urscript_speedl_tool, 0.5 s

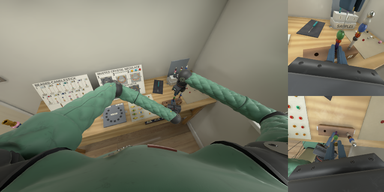R 273 669 474, 0 100 0, 83 0 56, 12. L 270 776 466, 16 33 93, 98 0 -17, 10. Base. Camera 848, 0 83 56, 100 0 0

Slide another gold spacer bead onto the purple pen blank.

speedl(in_tool([0.000, -0.001, 0.014, 0.00, 0.00, 0.00]), a=5) # right
rq_move(235) # right
speedl(in_tool([0.000, 0.000, 0.000, 0.00, 0.00, 0.00]), a=5) # left
rq_move(254) # left
set_base([0.000, 0.000, 0.000])
